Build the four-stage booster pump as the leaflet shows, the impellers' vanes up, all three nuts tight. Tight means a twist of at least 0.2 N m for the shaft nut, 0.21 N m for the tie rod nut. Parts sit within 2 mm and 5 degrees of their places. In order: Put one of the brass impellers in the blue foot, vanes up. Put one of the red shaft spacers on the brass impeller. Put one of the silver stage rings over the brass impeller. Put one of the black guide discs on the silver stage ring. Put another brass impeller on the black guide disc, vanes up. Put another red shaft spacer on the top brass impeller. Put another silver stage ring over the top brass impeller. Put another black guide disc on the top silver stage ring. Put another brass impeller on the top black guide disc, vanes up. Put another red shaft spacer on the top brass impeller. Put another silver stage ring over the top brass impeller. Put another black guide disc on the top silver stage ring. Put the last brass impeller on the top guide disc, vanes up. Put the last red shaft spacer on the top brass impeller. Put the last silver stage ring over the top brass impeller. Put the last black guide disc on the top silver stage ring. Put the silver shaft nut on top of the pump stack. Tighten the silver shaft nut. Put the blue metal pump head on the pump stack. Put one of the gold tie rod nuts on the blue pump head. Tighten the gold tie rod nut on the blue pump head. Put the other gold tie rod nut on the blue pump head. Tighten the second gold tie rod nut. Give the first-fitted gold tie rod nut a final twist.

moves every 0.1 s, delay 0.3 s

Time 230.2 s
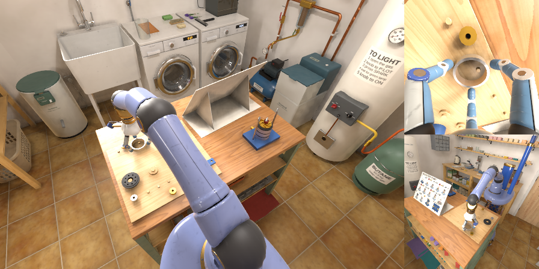C549 R425681396500600500548500588077t500453647i540523647m460523647e471584338 E471549

Rt500503500i498499500m503499500
Rt500505500i496497500m504498500
Rt500506500m504497500
Rt500506500i496497500m504497500
Rt500501499i495498500m505497500
Rt500503499i497499499m503498499
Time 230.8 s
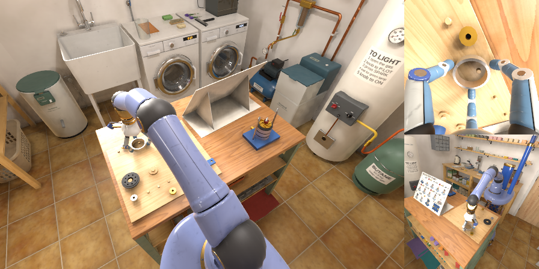C549 R425682396500600500548500588071t500457647i538522647m462522647e471585338 E471549

Rt500507498i493496498m507496498
Rt500511498i489494497m511494497
Rt500511498i488493498m512493497
hold
R500498500
R500494500i489493497
R500487500
R501477500
R503469500
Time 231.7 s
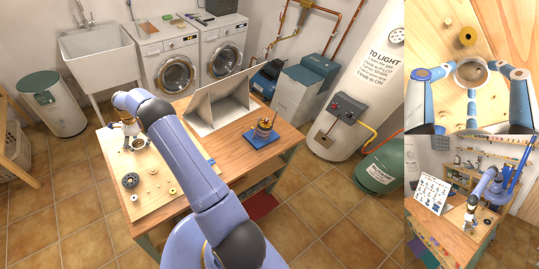C549 R425681396500600500548500588066t500459647i536521647m464521647e471584338 E471549

R512460499
R523456499
R537463498
R548474498
R553482498e533469493
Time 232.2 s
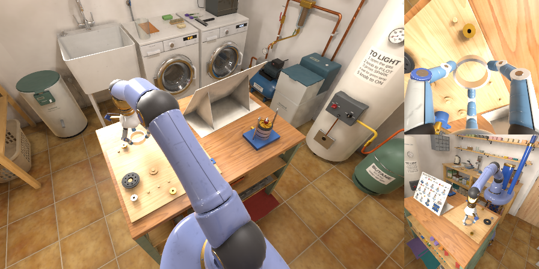C549 R429664396500600501548500588066t500459647i536521646m464521647e476573335 E471549

R555485498e533473493
R556487498e531476492
R556487498
R555487499
R555487499
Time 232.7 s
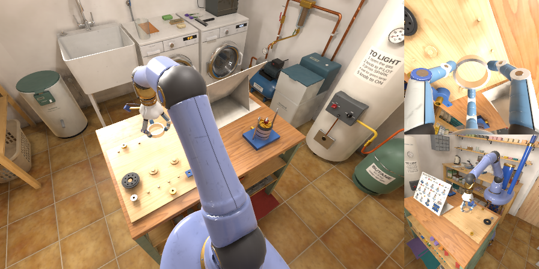C549 R456654395499600501548500588066t500459647i536521646m464521647e492556330 E471549

R555487500
R555487501
R555487503
R555487504
R555487505
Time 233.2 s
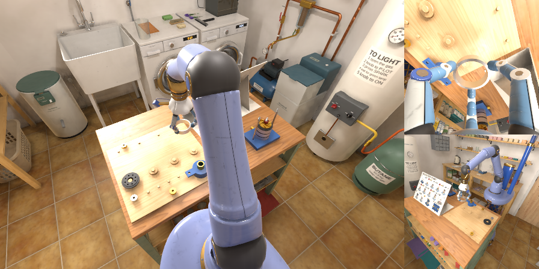C549 R485648394499600501548500588066t500459647i536521646m464520647e506548324 E471549

R555487506500500499500
R554486508
R554487508
R554487509
R554487510
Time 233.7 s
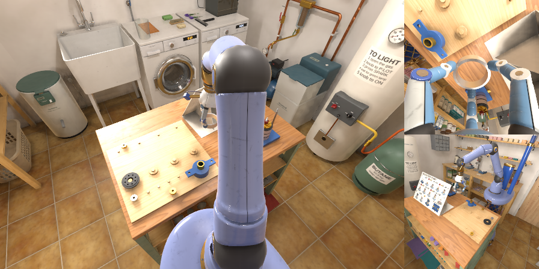C549 R514641397500600500548500588066t500459647i536520646m464520647e517545322 E471549

R553487512
R554487513
R554487513
R553487512
R553488512
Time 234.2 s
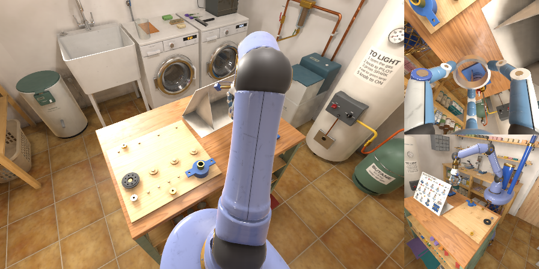C549 R542634402500600500548500588066t500459647i536521646m464520647e527549326 E471549

R551488511501501500500
R543490509
R532492507t500509498m513494497
R517496504500500499500
hold
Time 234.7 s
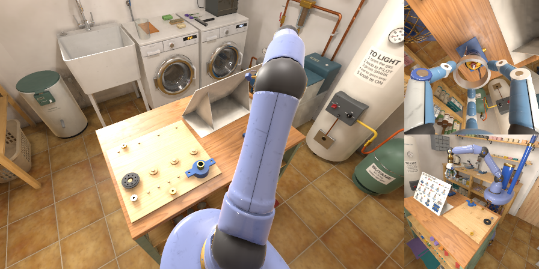C549 R568628408499600500549500587066t500460647i536521646m464520647e538558333 E471549

hold
hold
R500509500
R501521500
R502529501e505504501
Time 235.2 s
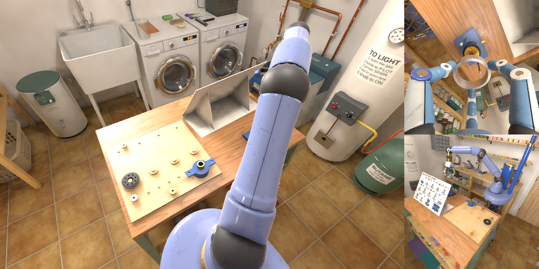C549 R573627409500600500549500587066t500460647i536520646m465521646e541560334 E471549

R501531500i487494497m512494497
R501531500
R500530500
R500524500
R500518500
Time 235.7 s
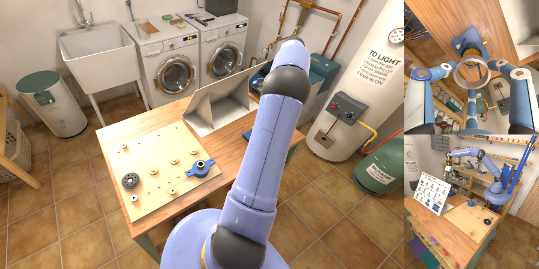C549 R573642409500600500549500587066t500460647i536521646m465521646e542563336 E471549

R500513500
R499511500
R500507500
R500502500
hold
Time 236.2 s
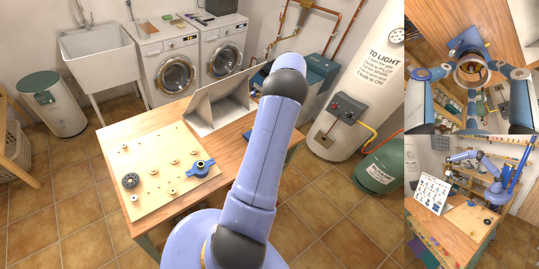C549 R573652409500600500549500587066t500460646i536521646m465521646e543565338 E471549

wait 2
R500505499
R500510498
R500511499
R500508500
R499507500
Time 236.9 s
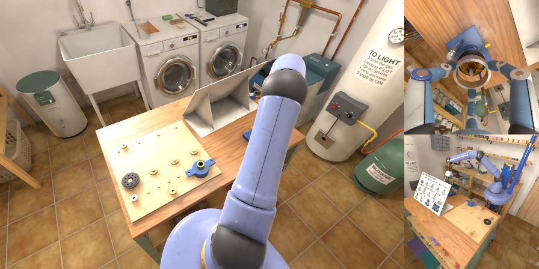C549 R573654409500600500549500587066t500460646i536521646m465521646e543566338 E471549

R499507500
R500507500
R500506500
hold
hold
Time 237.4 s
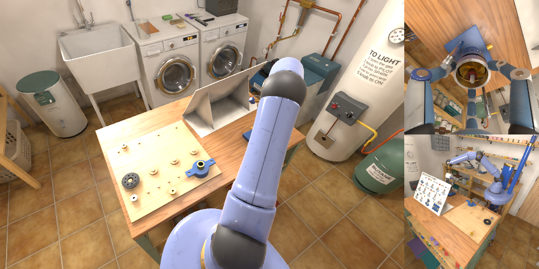C549 R573659409500600500549500587066t500460646i536521646m465521646e543567339 E471549

hold
R500500500t500504499i493497499m506497499
Rt500501500i499500500m500500501
Rt500499500i501500500m499500500
Rt500498500i501501500m499501500
Rt500498500i502501500m499501500
Rt500497500i502501500m498501500
Ri503501500m498501500
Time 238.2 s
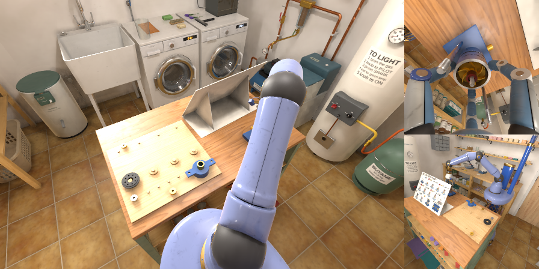C549 R573660409500600500549500587070t500458647i538522647m463522647e543567339 E471549

Rt500497500i501501500
hold
Rt500499500
R500492499
R500478499m499500500
R500463499
R500451500
R493448497
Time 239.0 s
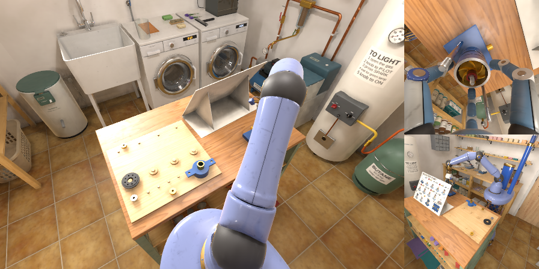C549 R573656409500600500549500587076t500454647i540523647m461523647e543566338 E471549

R481454492
R467468486500499500500
R455485481500498501500
R449497479499498501500
R447501478499498500500
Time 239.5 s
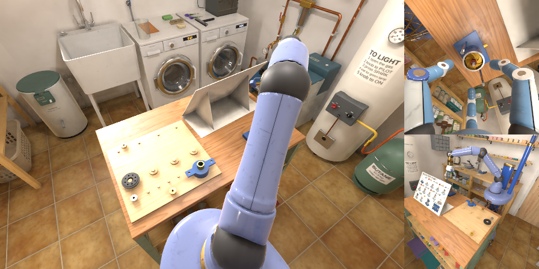C549 R566634406500600501548499588076t500454647i540523647m460523647e537555331 E471549

R447502478499498500500
R447502477499497500500
R447501478
R447501478499498501500
R447502477499498501500
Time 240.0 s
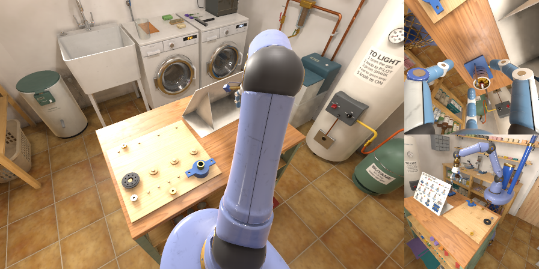C549 R538634395500600501545499590076t500454647i540523647m460523647e525543319 E471549

R447502477500497501500
R447501478
R447501478499498500500
R447502478499498500500
R447502478499497500500
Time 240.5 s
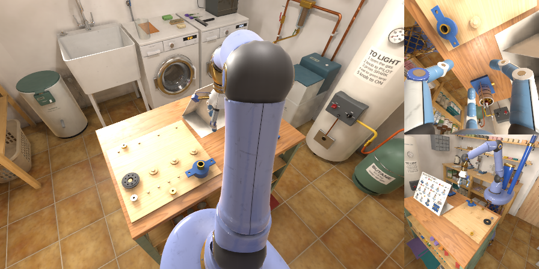C549 R510634383500600501541499591076t500454647i540523647m460523647e516538308 E471549

R447501477
R447501477499498501500
R447501478500497501500
R448501478
R447502477500498500500e489502502
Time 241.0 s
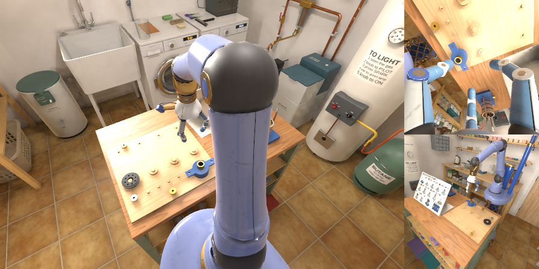C549 R483635371501600500538500593076t500454647i540523647m460523647e509536303 E471549

R447502477499498500500
R448502478499497501500
R447501478
R447501478500498501500
R447501477500498501500
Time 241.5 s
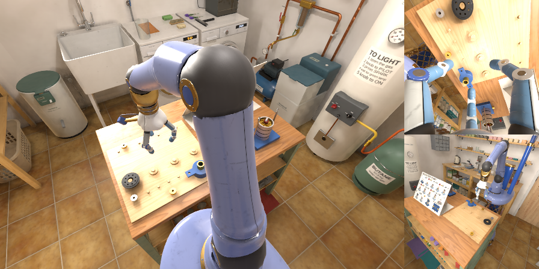C549 R455636360501600500533500594076t500454647i540523647m460523647e502538304 E471549

R453502479500498501500
R463501484500498501500
R477501490
R490500496
R498500499
